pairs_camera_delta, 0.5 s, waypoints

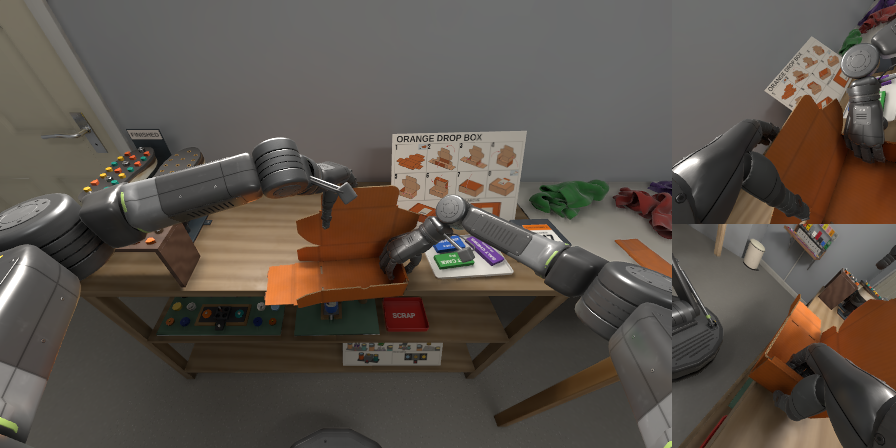R 169 135 700, -2 73 69, -99 8 -11, 16, tips 15 34 123, 20 66 126, 3 65 125, -12 65 121, -29 64 109. L 8 -44 583, 13 56 82, -51 74 -43, 96, tips 16 12 123, 21 -106 124, 4 -106 126, -12 -107 122, -28 -105 102. Base. Head 0 42. Camera 1408, 0 -72 -69

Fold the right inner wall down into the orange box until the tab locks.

R: position x=+0 y=+0 z=+0 rotation rx=+0.0 ry=+0.0 rz=+0.0 grip=+9 thumb thumb_x=+0 thumb_y=-2 thumb_z=+0 index index_x=+1 index_y=+3 index_z=-1 middle middle_x=+1 middle_y=+5 middle_z=+0 ring ring_x=+0 ring_y=+4 ring_z=+1 little little_x=+1 little_y=+6 little_z=+0 | L: position x=+0 y=+0 z=+0 thumb thumb_x=+0 thumb_y=+0 thumb_z=+0 index index_x=+0 index_y=+0 index_z=+0 little little_x=+0 little_y=+0 little_z=+0 | base forward=+0 left=+0 turn_left=+0.0
